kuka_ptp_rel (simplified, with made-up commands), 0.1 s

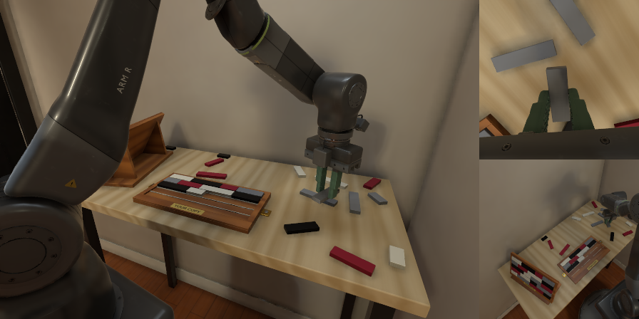R joints 26 39 81 2 57 -4, 514 -287 67, 7 1 -100, -40 -91 -3, 23. Torso joints 408. Base. Camera -20 -364 342, 80 47 -37, 51 -86 0

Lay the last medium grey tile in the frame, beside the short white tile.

PTP_REL {A1 -2.07, A2 -2.05, A3 3.59, A4 0.09, A5 -1.99, A6 7.15}
GRIP(14.2)
